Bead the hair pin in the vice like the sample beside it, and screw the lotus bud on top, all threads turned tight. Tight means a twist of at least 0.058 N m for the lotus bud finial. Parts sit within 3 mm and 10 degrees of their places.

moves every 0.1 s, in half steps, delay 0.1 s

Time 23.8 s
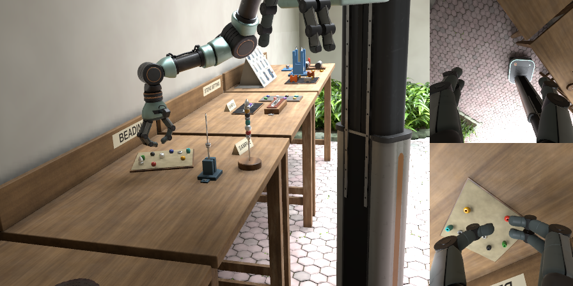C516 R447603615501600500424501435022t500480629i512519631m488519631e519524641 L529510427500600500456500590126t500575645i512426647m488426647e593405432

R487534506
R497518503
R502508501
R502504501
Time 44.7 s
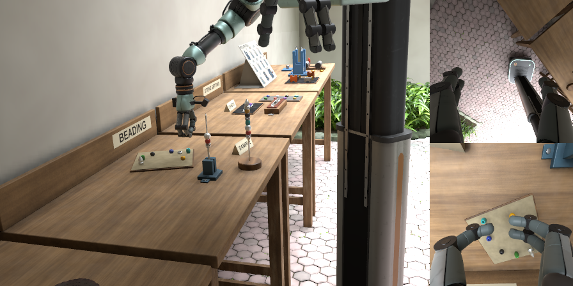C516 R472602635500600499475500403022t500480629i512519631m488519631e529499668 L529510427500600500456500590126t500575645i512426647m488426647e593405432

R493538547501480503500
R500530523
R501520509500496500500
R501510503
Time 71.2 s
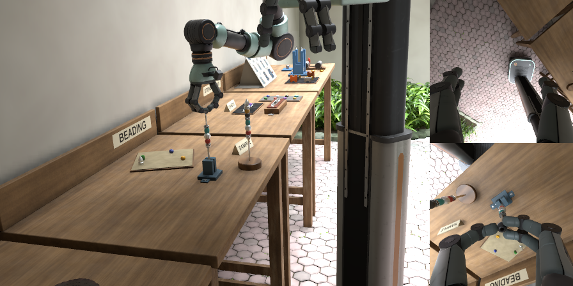C516 R490572588500600500424500435006t500486629i512510630m488510630e550528638 L529510427500600500456500590126t500575645i512426647m488426647e593405432

R501518503
R501524503
R502530501
R504534501
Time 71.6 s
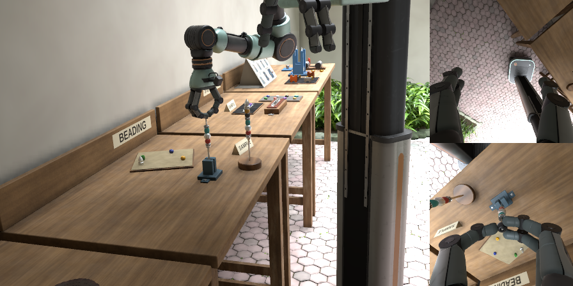C516 R490576588500600500424500435006t500486629i512510630m488510630e551528637 L529510427500600500456500590126t500575645i512426647m488426647e593405432

R502524501
hold
hold
hold
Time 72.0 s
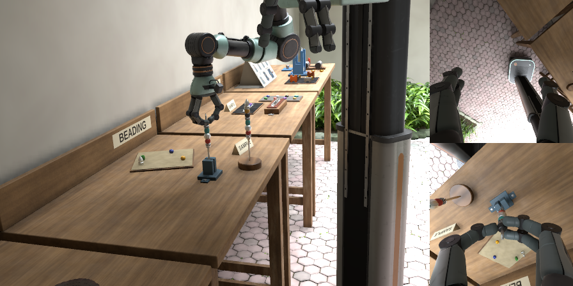C516 R490580588500600500424500435006t500486629i512510630m488510630e554529635 L529510427500600500456500590126t500575645i512426647m488426647e593405432

Rt500502499i500498499m500499499
Rt500500499i500499500m500499500
Rt500498500i500502500m500502500
Rt500497500i500503500m500503500
Rt500496500i500504500m500504500
Rt500494500i500508500m500507500
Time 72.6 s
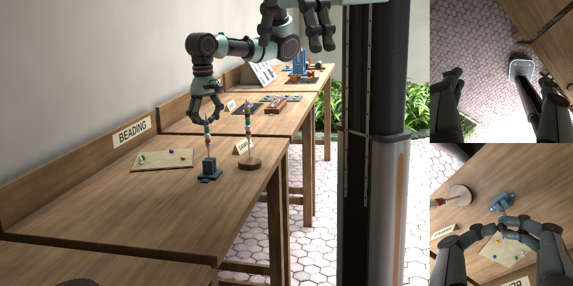C516 R490580588500600500424500435010t500484630i512511631m488511630e554529635 L529510427500600500456500590126t500575645i512426647m488426647e593405432

Rt500496500
Rt500498500i500505500m500505501
hold
hold
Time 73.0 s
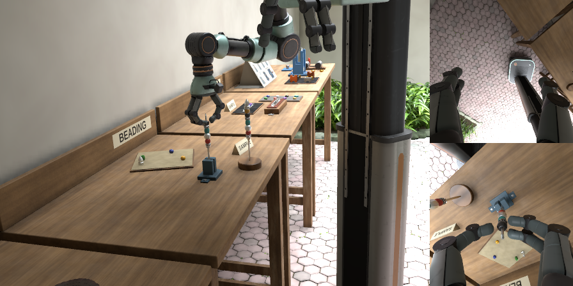C516 R490580588500600500424500435022t500480629i512519631m488518630e554529635 L529510427500600500456500590126t500575645i512426647m488426647e593405432

hold
R501498503
R497492508
R491482514
R476484532
R459496553
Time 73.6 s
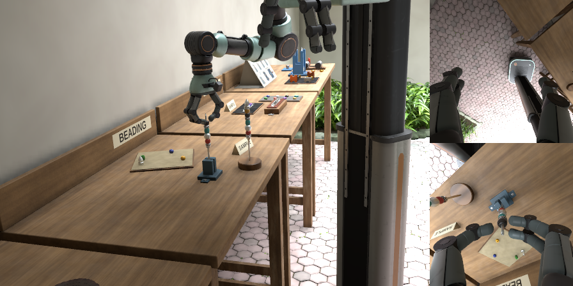C516 R489579589500600500424500435022t500480629i512519631m488518631e551528638 L529510427500600500456500590126t500575645i512426647m488426647e593405432

R448516572
R446538582
R452556585
R457566582
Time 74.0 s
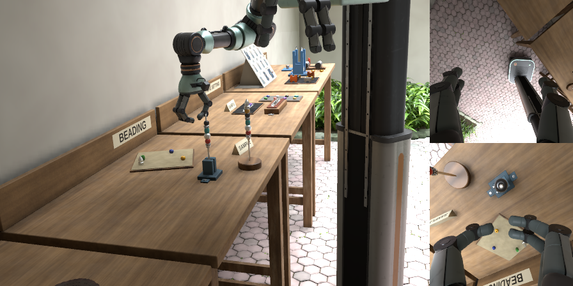C516 R479582602500600500424500435022t500480629i512519631m488519631e536514657 L528510428500600500456500590126t500575645i512426647m488426647e593405432

R463572578
R466578575
R471578568
R479572552
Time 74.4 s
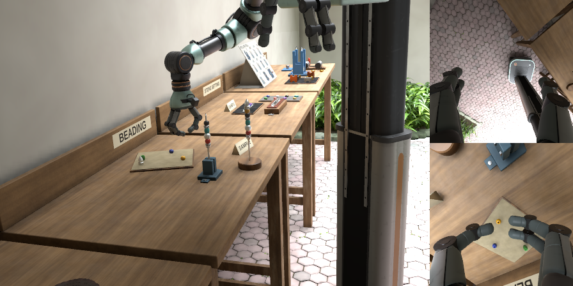C516 R469599620501600500424500435022t500480629i512519631m488519631e531511659 L529510427500600500456500590126t500575645i512426647m488426647e593405432

R487560536
R495542519
R499524508
R502512501
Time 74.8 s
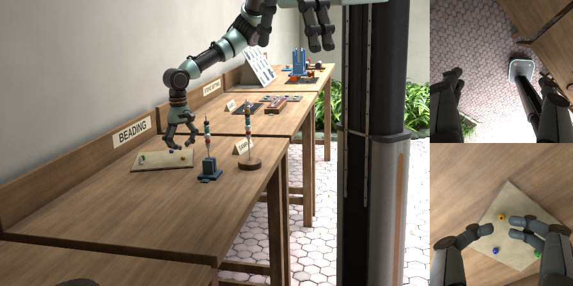C516 R467610627501600500424500435022t500480629i512519631m488519631e532516655 L528510428500600500456500590126t500575645i512426647m488426647e593405432

R503504499
R502500501
hold
hold
hold
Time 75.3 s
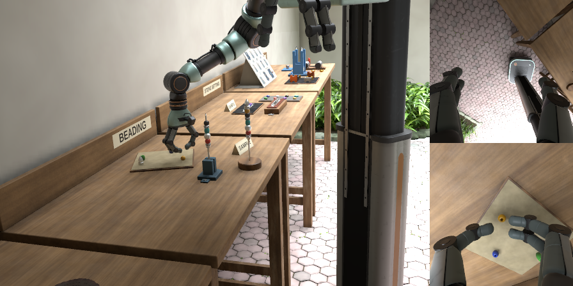C516 R467612627500600500424500435022t500480629i512519631m488519631e532517654 L529510428500600500456500590126t500575645i512426647m488426647e593405432

hold
R502510501
R502524501
R502532501
R502530501
